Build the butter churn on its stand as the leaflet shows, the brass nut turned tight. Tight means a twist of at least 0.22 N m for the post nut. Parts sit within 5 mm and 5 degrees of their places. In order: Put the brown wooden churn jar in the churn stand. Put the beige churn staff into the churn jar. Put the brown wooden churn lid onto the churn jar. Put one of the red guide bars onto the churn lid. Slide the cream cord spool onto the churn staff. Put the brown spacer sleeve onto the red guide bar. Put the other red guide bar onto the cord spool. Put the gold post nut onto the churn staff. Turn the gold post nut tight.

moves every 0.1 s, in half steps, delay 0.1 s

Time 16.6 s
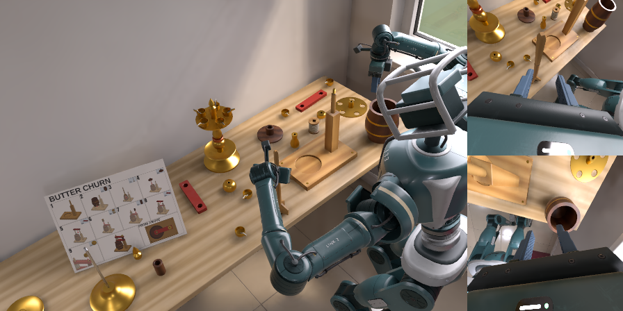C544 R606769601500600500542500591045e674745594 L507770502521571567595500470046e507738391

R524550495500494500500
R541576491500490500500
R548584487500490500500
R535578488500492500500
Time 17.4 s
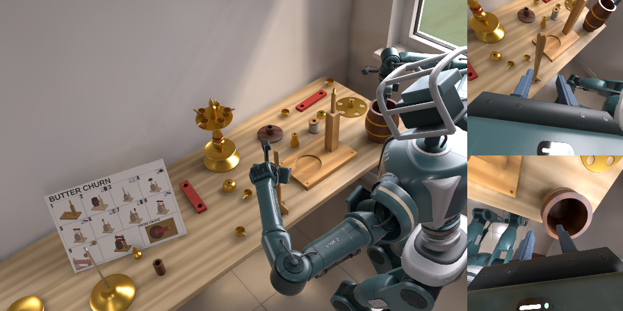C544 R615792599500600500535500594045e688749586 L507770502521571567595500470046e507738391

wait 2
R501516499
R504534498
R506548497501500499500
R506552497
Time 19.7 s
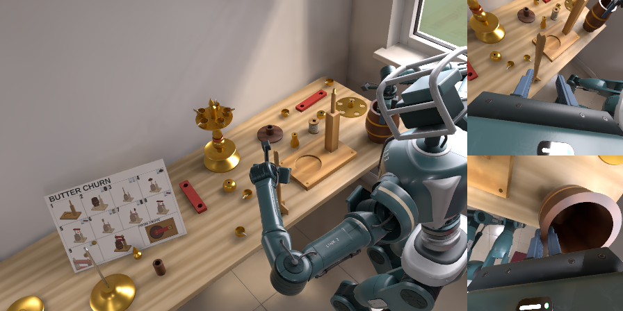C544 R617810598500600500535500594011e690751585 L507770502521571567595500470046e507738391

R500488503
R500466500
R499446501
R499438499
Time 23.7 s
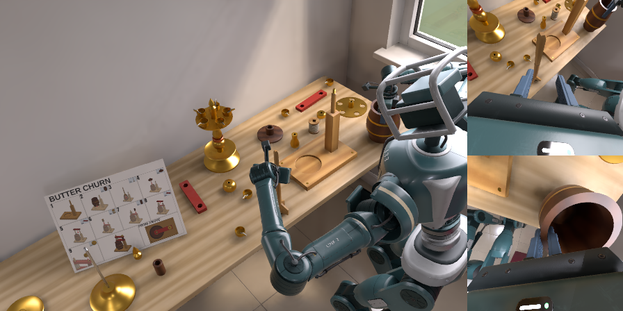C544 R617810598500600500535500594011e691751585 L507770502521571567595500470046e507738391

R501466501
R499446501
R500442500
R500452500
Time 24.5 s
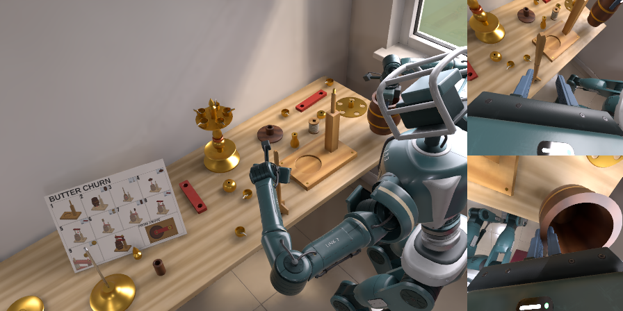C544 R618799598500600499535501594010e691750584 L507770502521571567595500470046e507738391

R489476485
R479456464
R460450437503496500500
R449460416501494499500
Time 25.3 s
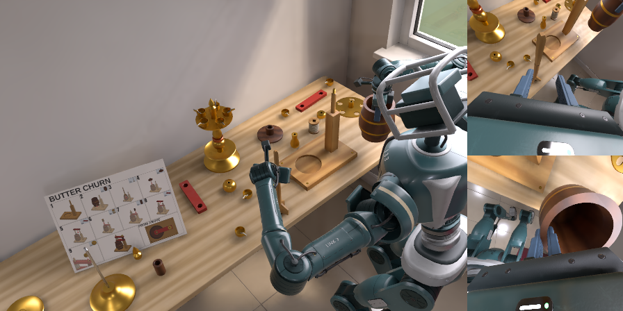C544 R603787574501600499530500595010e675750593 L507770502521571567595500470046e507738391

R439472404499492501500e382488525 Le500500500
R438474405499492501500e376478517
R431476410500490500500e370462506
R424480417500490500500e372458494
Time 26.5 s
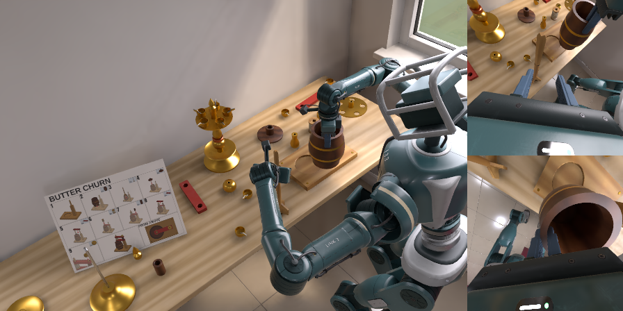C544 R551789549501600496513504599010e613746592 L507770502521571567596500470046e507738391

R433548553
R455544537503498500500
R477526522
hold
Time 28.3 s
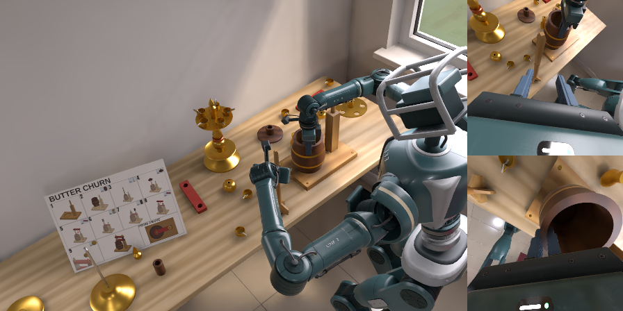C544 R538806559501600497510503599010e607755589 L507770502521571567595500470046e507738391

R500498500
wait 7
R500498500503500500519
R500500500500500500500
hold
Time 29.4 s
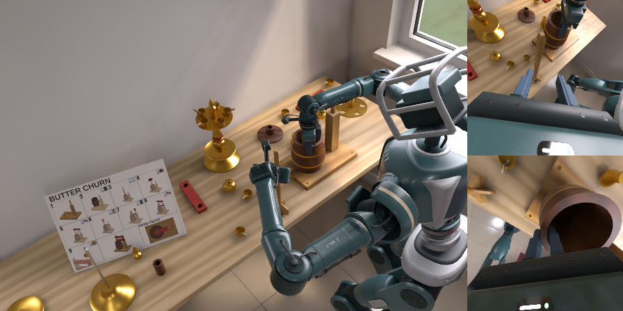C544 R538806559501600497510502599020e607755589 L507770502521571567595500470046e507738391

hold
hold
R503482500
R507456501
R529434504502498504500
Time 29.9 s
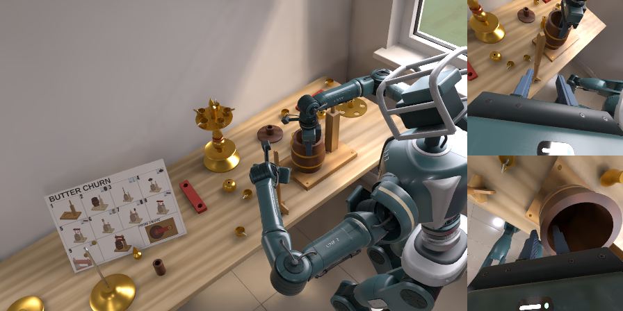C544 R539805559501600497510503599029e607754589 L507770502521571567595500470046e507738391

R563430508502498510500
R590434511501496517500
R604444514502496521500
R607454516502494521500
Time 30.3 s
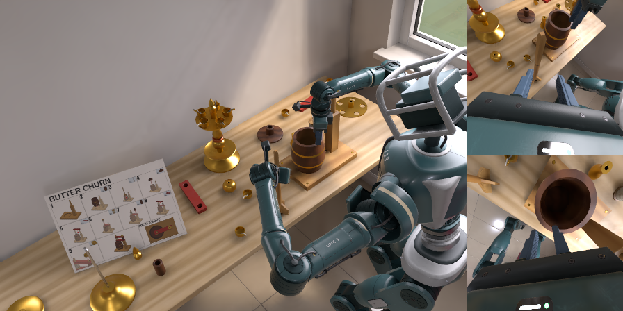C544 R550792560494600498508503600029e619749595 L507770502521571567595500470046e507738391

R606460523504494522500
R600466542503494524500
R591474564501494525500
R572486584501494525500
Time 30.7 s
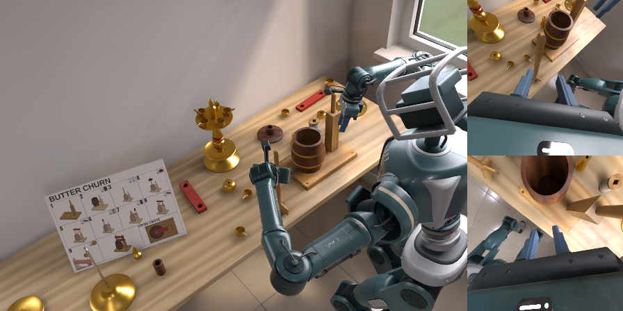C544 R571783566477597500504501600029e648748599 L507770502521571567595500470046e507738391

R550496602501494525500
R529506613501494525500
R514514618501494525500
R504518620503494524500
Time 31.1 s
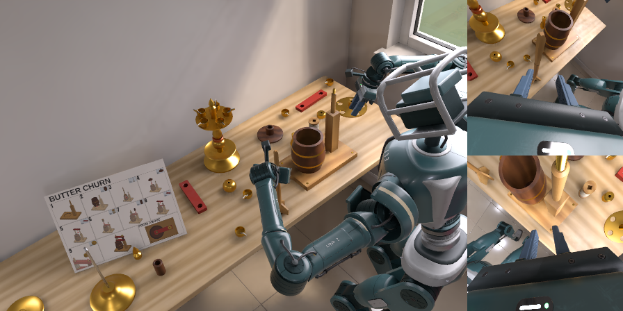C544 R582781585459591499500501600029e677750593 L507770502521571567595500470046e507738391

R498520620502496521500
R498518606501496517500
R500516584501498511500
R498510552502498507500
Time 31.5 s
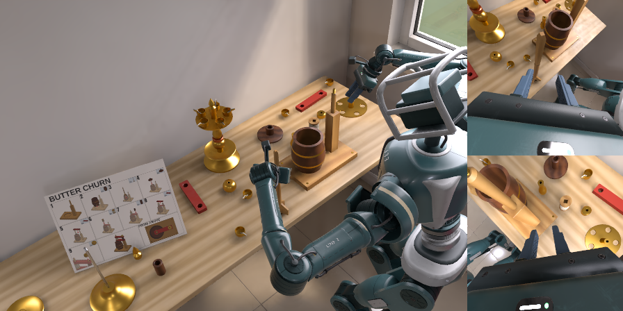C544 R583785609446584497496500600029e684752589 L507770502521571567596500470046e507738391

hold
R499500504
hold
hold
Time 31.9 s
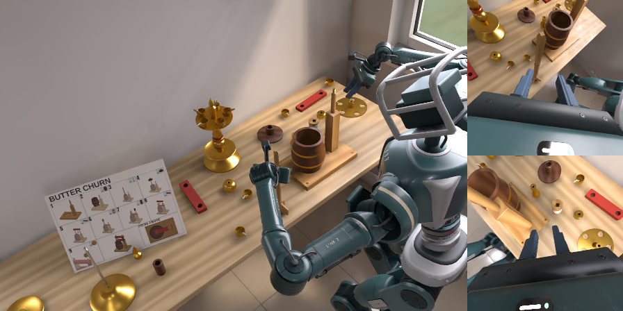C544 R583786616443582498495500600029e683752590 L507770502521571567595500470046e507738391

B503497505
B511491516
B521482531
B530476544
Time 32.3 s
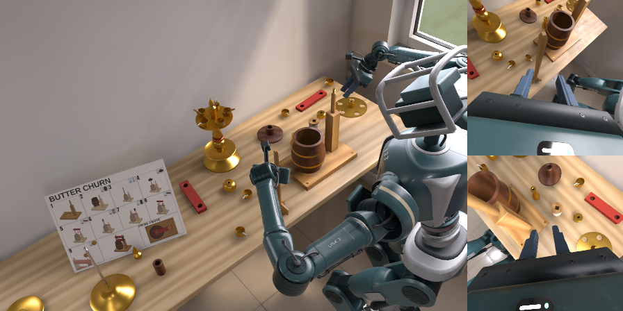C544 R578786618443582496492499600029e681752593 L506769502519571568596500473046e508738391

B534473550
B533473549
B527477541
B518485527
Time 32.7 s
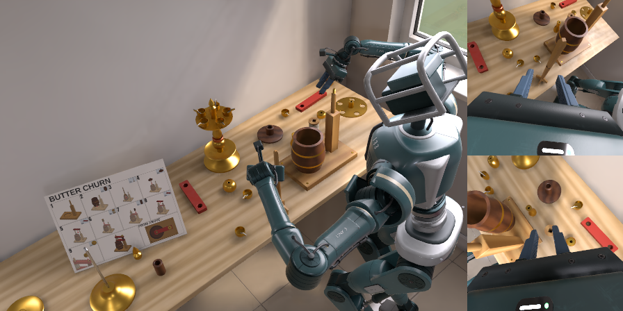C544 R555787629444582488479500598029e661752617 L499770504510571570599500487046e517738394

B507494511
hold
hold
hold
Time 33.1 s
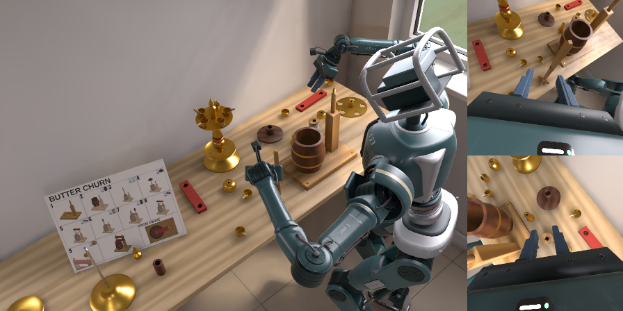C544 R550786631445582486476500597029e653752625 L498770504507571570599500490046e520738395

hold
hold
hold
L507524502509506498500
L514550505519512499500
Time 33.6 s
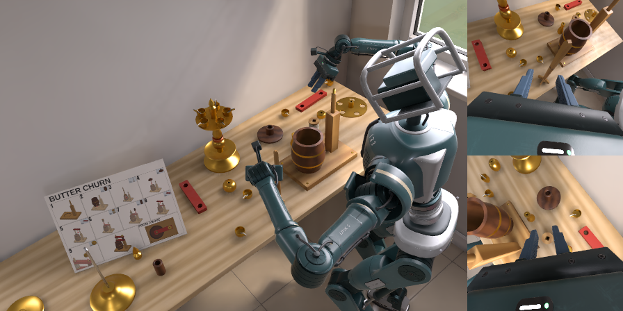C544 R550786631445582487476499597029e653752624 L498770504507571570599500490046e520738395

L520572507531518495500
L522578513535522494500
L521568525528516494500
L515546531516508498500
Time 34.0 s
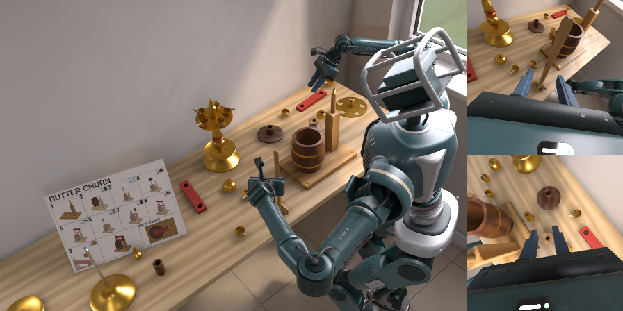C544 R550786631445582487476499597029e653752625 L502782506519556581597499478046e521745393

L509522523
hold
hold
hold
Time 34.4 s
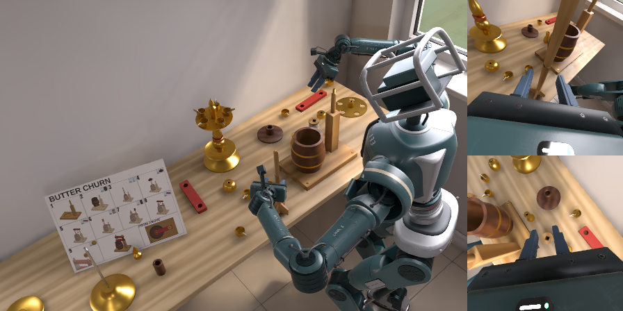C544 R550786631445582486476500597029e653752625 L504789510523550584597500474046e518745396

hold
L505510514
L507520527e478502521
L510528537e469504532
L510526540
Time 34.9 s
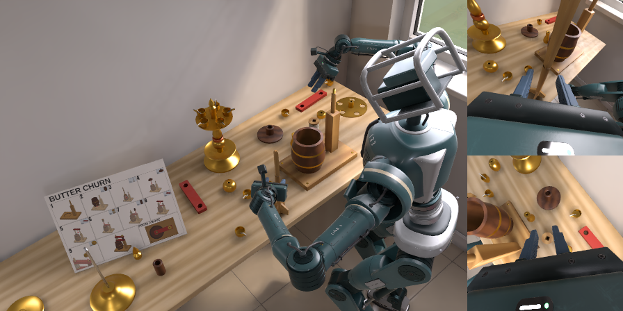C544 R550786631445582487476499597029e653752625 L505790513523550584597500474046e516745398

L510522537
L507518530
L505510516
L502504506
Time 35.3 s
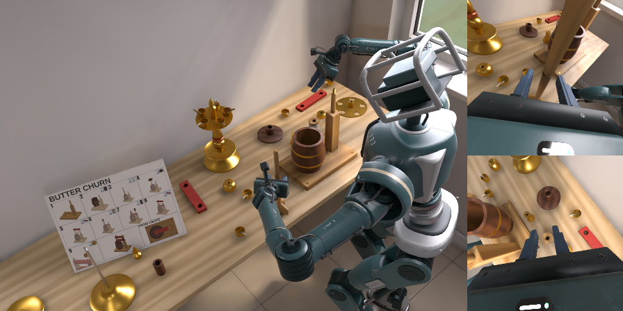C544 R550786631445582487476499597029e653752625 L506795520523550584597500474046e510745404

hold
hold
hold
L500500500500500500460
L500500500500500500460
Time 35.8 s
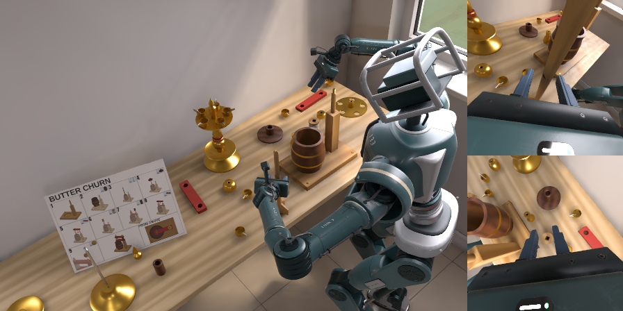C544 R550786631445582486476500597029e653752625 L507796521523550584597500474046e510745405

L500500500500500500460
L500500500500500500466
hold
hold
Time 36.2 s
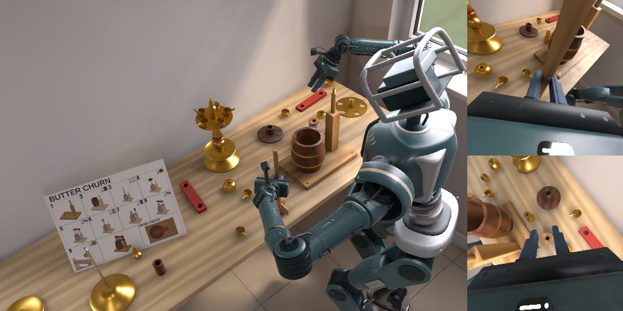C544 R550786631445582486476500597029e653752625 L507796521523550584597500474018e510745405

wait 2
L500486500
L500464500
L500448500
L500446500
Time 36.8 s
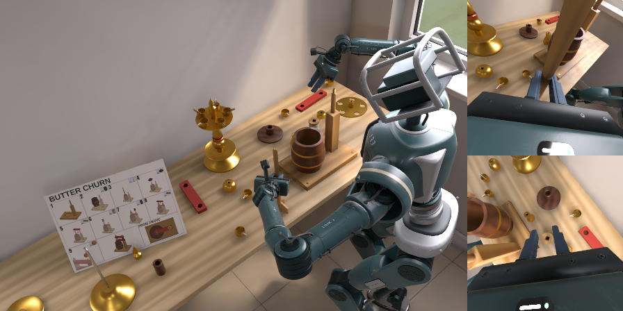C544 R550786631445582486476500597029e653752625 L507794521522550584597500474017e510744405

L500458500
hold
hold
L500500500
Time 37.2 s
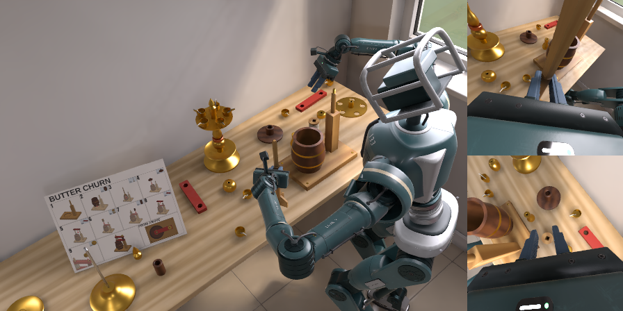C544 R550786631445582486476500597029e653752625 L507785521522550584597500474017e511742403

hold
L504484505
L509456516500502500500
L519426533500508500500
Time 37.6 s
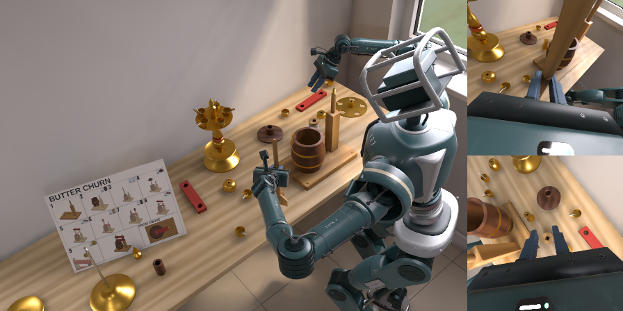C544 R550786631445582486476500597029e653752625 L507782522522550584597500474017e511741403

L532408554500512500500e477448547
L542400568500516500500e472438563
L546400573501520502500e473438575
L548406576503522500500
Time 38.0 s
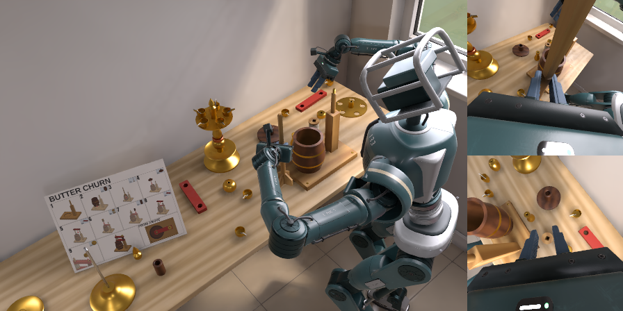C544 R550786631445582487476499597029e653752625 L514764533530551581594500465017e507732412

L552414581502522499500
L558426589502522499500
L561442597501522502500
L564462602501520502500e490466619
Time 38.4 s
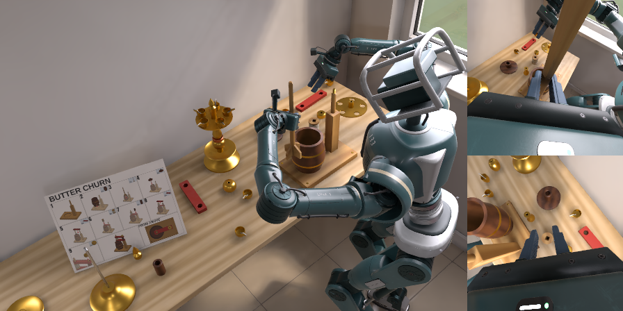C544 R550786631445582487476499597029e653752625 L526747550543550575587500450017e502721431

L566482608502518499500e497476624
L560502595502514499500
L543518572500510500500
L524530542
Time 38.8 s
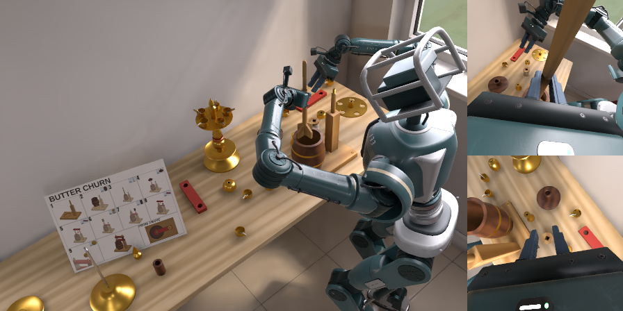C544 R550786631445582487476500597029e653752625 L538744569552550569580500440017e501717456

L510544517
L501562502
L499578498
L499590498
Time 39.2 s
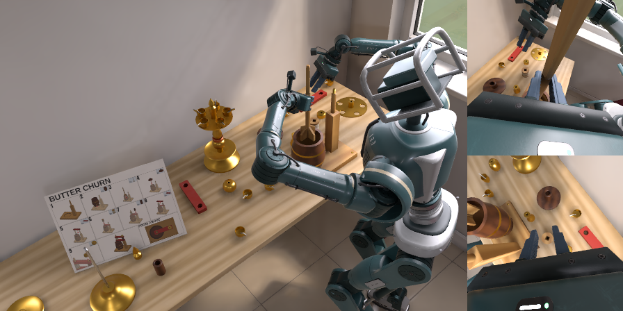C544 R550786631445582486476499597029e653752625 L541754574553550569579500439017e500720463

L499592498
L499590498
L500590497e491544512
L502580499
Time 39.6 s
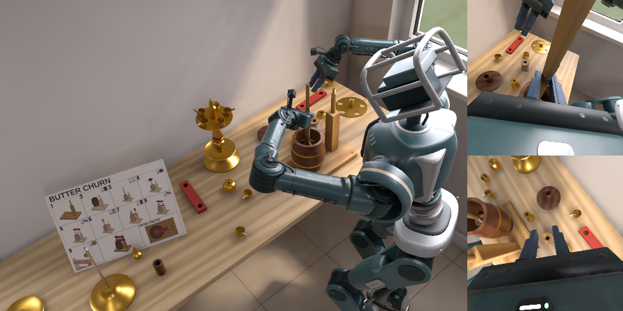C544 R550786631445582486476500597029e653752625 L541773574553550569579500439017e497730464

L502564499
L500540500
L500518500
hold
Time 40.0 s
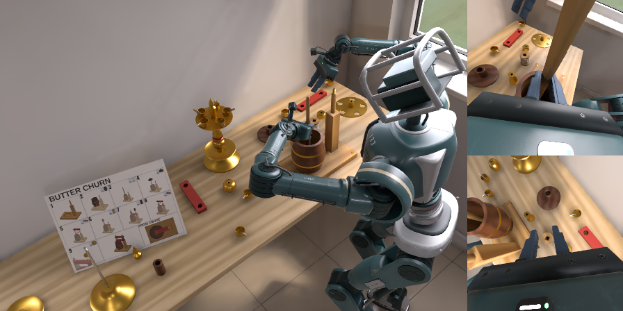C544 R550786631445582487476500597029e653752625 L541785574553550569579500439017e496738466

L500498500500502500500
hold
hold
hold
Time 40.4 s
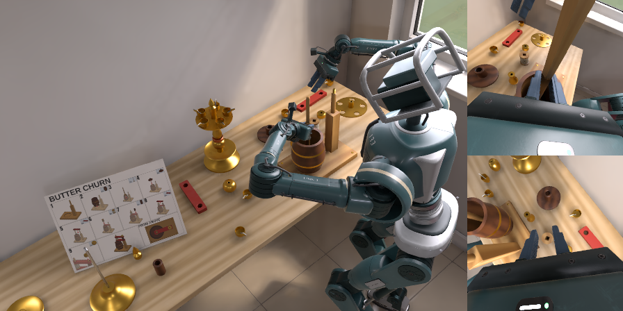C544 R550786631445582486476500597029e653752625 L541785574554550568579500438017e496738466

L502508499
L502516499500498500500
L502518499
L502516499
L500510500
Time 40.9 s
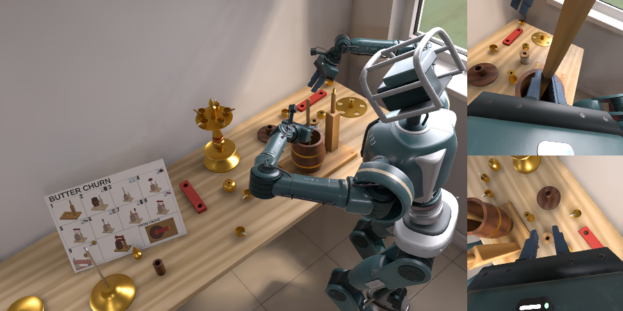C544 R550786631445582486476500597029e653752625 L541787574553550569579500439017e496739466

hold
hold
R500500500500500500535 L500502500501500502519
hold
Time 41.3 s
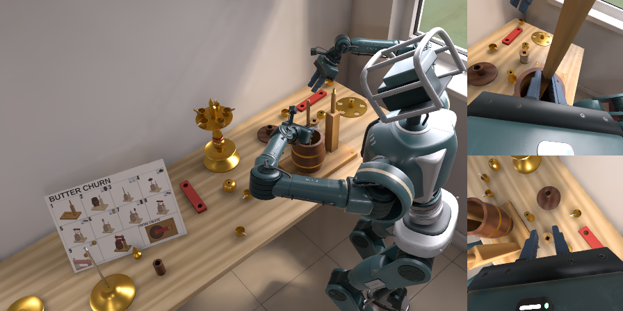C544 R550786631445582486476499597029e653752625 L541788574553550569579500439017e496740466

hold
hold
L498502501
L498500501500500500500
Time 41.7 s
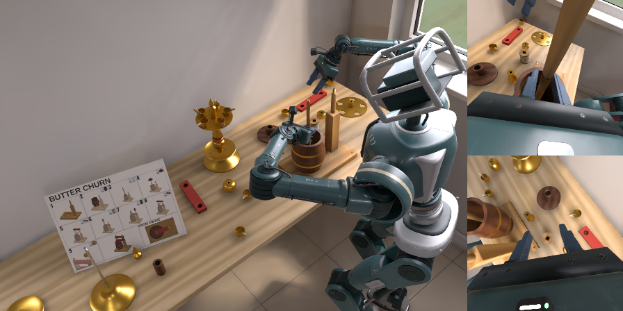C544 R550786631445582486476499597060e653752625 L541789574553550569579501439032e496740466

R496504501 L498496497
R476520501498498504500 L484480482
R453542500497494510500 L464460464
R427560499496490515500 L437444452500502500500
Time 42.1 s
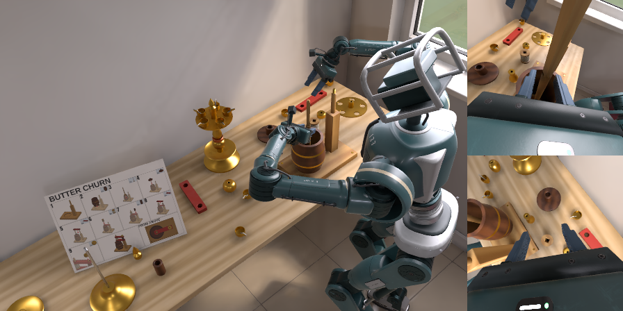C544 R547789631443581485475500597064e652753625 L539786572553550569579501439036e495740464

R412572498494488519500 L418438449499506498500
R403580499493488520500 L401438453499506498500e500494446
R403582499492486523500 L400442459500506500500
R406580497492488523500 L416450467500506500500
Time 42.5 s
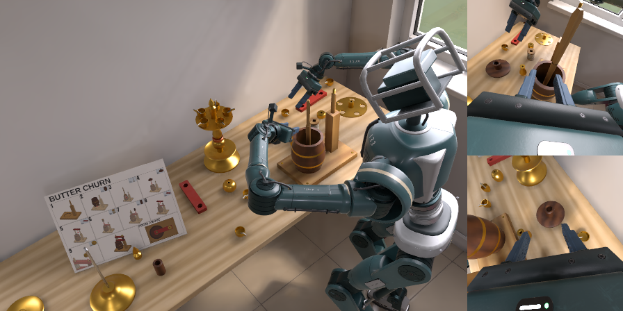C544 R528804631435572477466500594064e639761627 L522774562555550567577500437036e495738451

R412578495493490520500 L438464476
R429570490495492514500 L466480488
R450558489498496507500
R475532493
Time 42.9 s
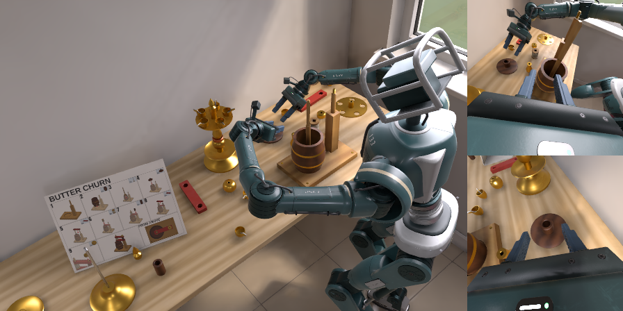C544 R512819629429563468459500591064e623773624 L511767557557550566576500435036e495737448

R492510499 L500500500
R498500501501500502500
hold
hold
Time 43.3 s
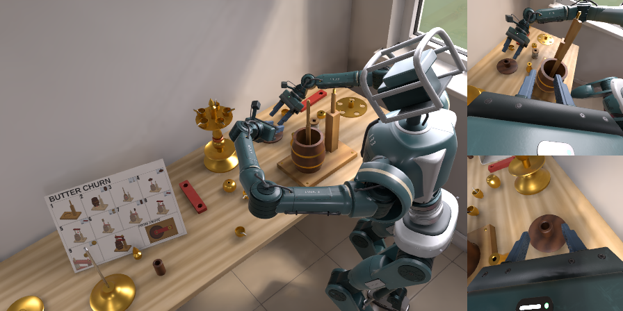C544 R510822629428562468459500591064e620776623 L511767557557550566576500435036e495737448

hold
R488514494
R479530488498500501500
R471542484
R471544487
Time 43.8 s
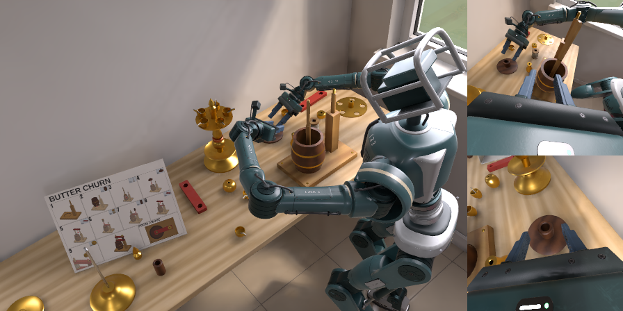C544 R508825628428562468459500591064e617777622 L511767557556550566576500435036e495737448

R473540487
R480534490
R488518494
hold
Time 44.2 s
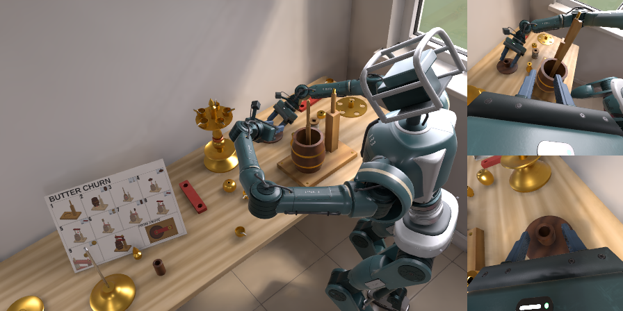C544 R503833625428561468459500591064e611782619 L511767557556550566576500435036e495737448

R498500501
hold
R500500500
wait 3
R500500500500500500460
R500500500500500500460
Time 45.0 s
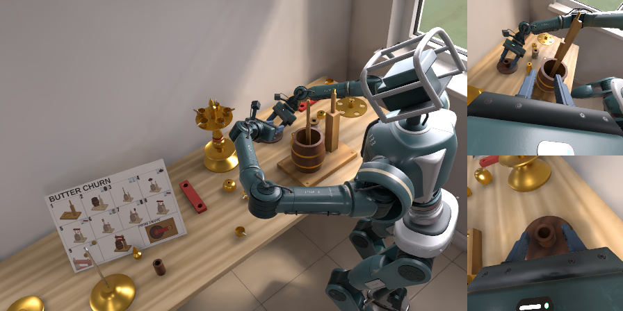C544 R502834625428562468459500591064e610782618 L511767557556550566576500435036e495737448

R500500500500500500460
R500500500500500500460
R500500500500500500460
R500500500500500500464
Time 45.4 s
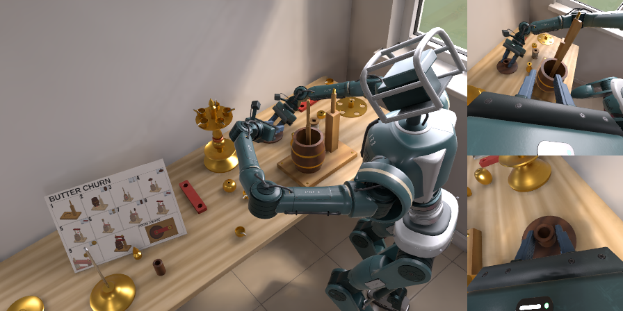C544 R502834625428562468459500591036e610782618 L511767557556550566576500435036e495737448

hold
hold
R500488500
R500466500
R500448500
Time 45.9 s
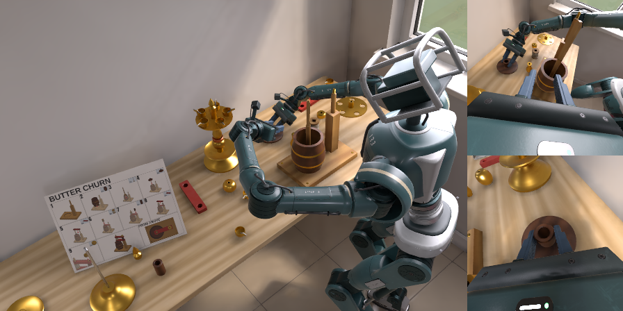C544 R502833625428562468459500591035e610782618 L511767557556550566576500435036e495737448

R500444500
R500458500
R501478502
hold
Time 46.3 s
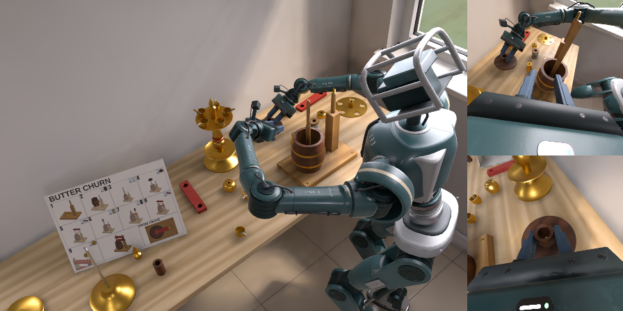C544 R502823625428562468459500591035e612777621 L511767557556550566576500435036e495737448

hold
hold
R502468493500498500500
R508432487500492500500
R513398478500484500500
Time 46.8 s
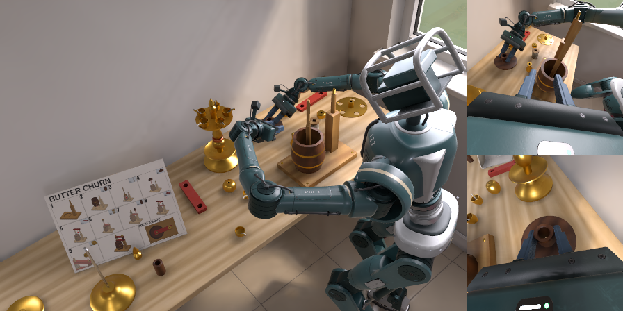C544 R502823625428562468459500591035e613776621 L511767557556550566576500435036e495738448

R521384467500476500500e510448517
R526376461500472500500
R528376457500468500500
R528378457500464500500
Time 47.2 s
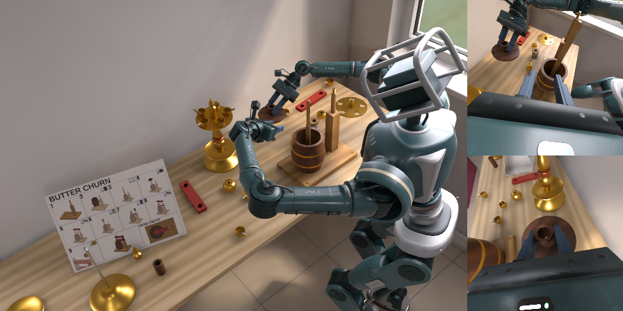C544 R506798618434562458446500584035e615766625 L511767557557550566576500435036e495737448

R526378458500462500500
R526376458498460501500
R528378457500460500500
R530378456500460500500
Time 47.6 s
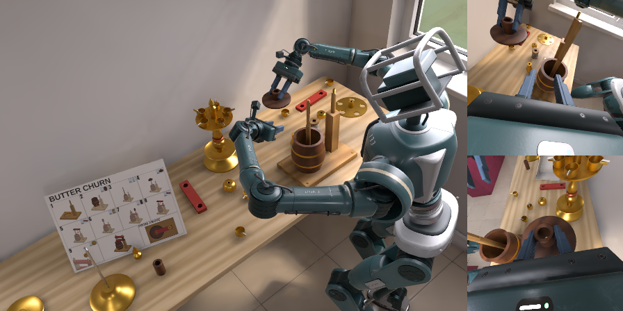C544 R512773610447562442426500567035e612758625 L511767557556550566576500435036e495737448

R533380454500462500500
R538384447500462500500
R544394438500462500500
R553414424498464501500e487462492
